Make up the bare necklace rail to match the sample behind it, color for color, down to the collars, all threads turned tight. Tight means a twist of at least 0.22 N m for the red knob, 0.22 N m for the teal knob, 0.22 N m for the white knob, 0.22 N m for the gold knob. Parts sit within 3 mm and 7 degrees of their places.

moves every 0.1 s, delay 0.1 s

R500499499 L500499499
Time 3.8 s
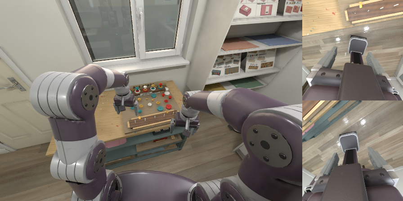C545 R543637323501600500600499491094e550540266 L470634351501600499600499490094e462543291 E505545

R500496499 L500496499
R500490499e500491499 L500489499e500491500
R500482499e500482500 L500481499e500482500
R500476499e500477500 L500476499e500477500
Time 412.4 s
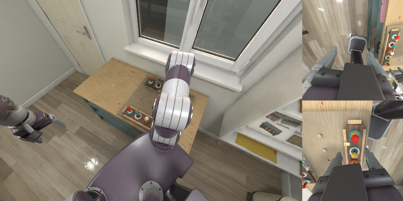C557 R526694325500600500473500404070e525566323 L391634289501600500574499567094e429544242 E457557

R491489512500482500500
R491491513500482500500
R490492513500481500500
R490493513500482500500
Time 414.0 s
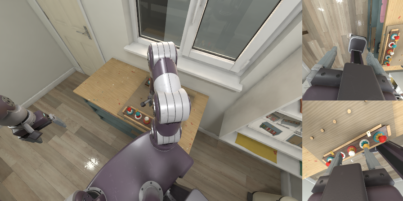C557 R509688349501600500572500430070e510563329 L391634289501600500574499567094e429544242 E457557

R491499513500484500500
R493500509501488500500
R495499506501491501500
R495499504500493501500
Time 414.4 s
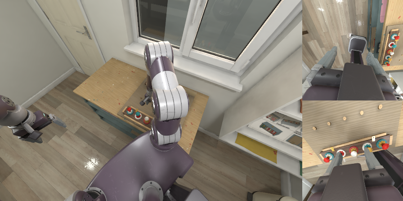C557 R505688354501600501585500447070e509564330 L391634288501600500574499567094e430544242 E457557

R497499502
hold
hold
hold
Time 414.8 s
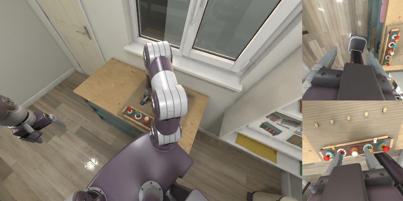C557 R504687355500600500587500451070e508564331 L391634289501600500574499567094e429544242 E457557

hold
hold
R500498498
hold
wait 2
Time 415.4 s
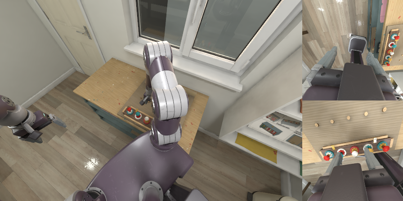C557 R504687355500600500587500451070e508564331 L391634289501600500574499567094e429544242 E457557

hold
hold
hold
hold
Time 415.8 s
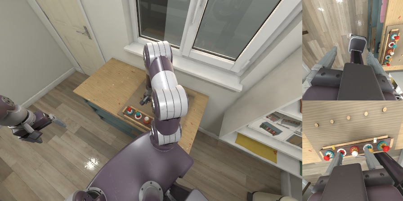C557 R504687355500600500587500451070e508564331 L391634289501600500574499567094e429544242 E457557

hold
hold
hold
hold
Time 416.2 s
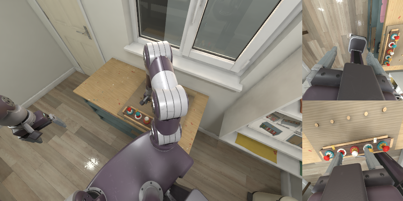C557 R504687355500600500587500451070e508564331 L391634289501600500574499567094e429544242 E457557

done
